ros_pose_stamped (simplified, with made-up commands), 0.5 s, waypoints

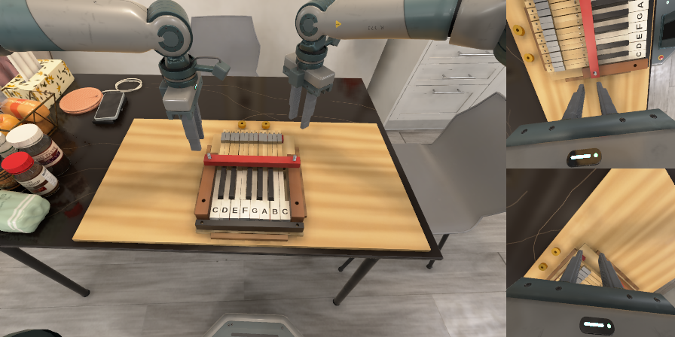R 680 -108 111, 0 0 -100, -81 -58 1, 40. L 560 158 136, 0 0 -100, -100 0 0, 30. Base. Head 2 51. Camera 132 3 565, 62 2 -78, 4 -100 0
right_pose: {position: {x: 0.6801, y: -0.1085, z: 0.1114}, orientation: {x: 0.889, y: -0.457, z: -0.001, w: 0.003}}
right_gripper: {position: 0.0398}
left_pose: {position: {x: 0.5603, y: 0.1582, z: 0.1356}, orientation: {x: 0.707, y: -0.707, z: -0.001, w: 0.001}}
left_gripper: {position: 0.0298}
base: {forward: 0.0000, left: 0.0000, turn_left: 0.000}
head: {pan: 0.036, tilt: 0.892}

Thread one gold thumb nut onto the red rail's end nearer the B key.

right_pose: {position: {x: 0.7514, y: -0.0190, z: 0.0798}, orientation: {x: 0.965, y: -0.262, z: 0.002, w: 0.003}}
left_pose: {position: {x: 0.5729, y: 0.2799, z: 0.1131}, orientation: {x: 0.707, y: -0.707, z: -0.003, w: 0.000}}
